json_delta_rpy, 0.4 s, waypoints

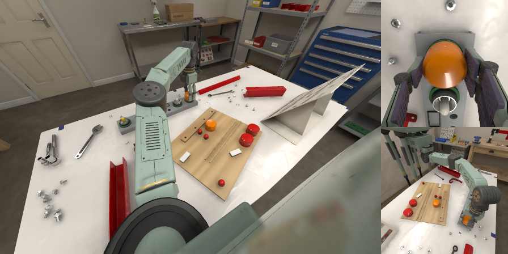R 812 -352 62, 0 1 -100, -100 -5 0, 55. Base. Head -29 48. Camera 225 -38 505, 59 -32 -74, -48 -88 0

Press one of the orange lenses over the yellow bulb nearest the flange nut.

{"arm": {"position": {"x": -0.4, "y": 0.1, "z": -15.6}, "rotation": {"roll": -0.1, "pitch": 0.2, "yaw": 0.1}, "grip": 0.38}, "head": {"pan": 0.1, "tilt": 0.0}}
